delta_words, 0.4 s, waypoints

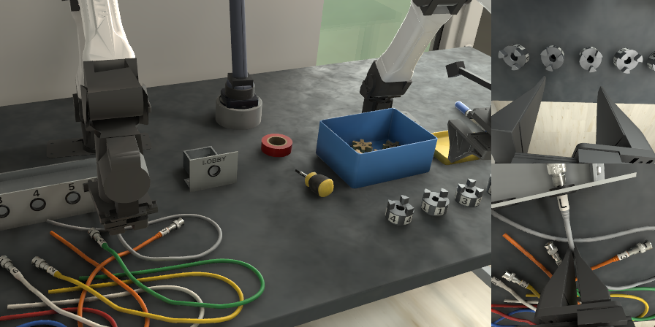R -175 566 737, -3 100 5, 91 0 42, 4. L 405 478 849, -3 100 6, 97 1 25, 75. Camera 591, 3 52 85, 100 -5 0

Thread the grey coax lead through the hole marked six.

R left 3 up 1 away 9 tipnear 2 ccw 3 tipright 1 close 4 L right 0
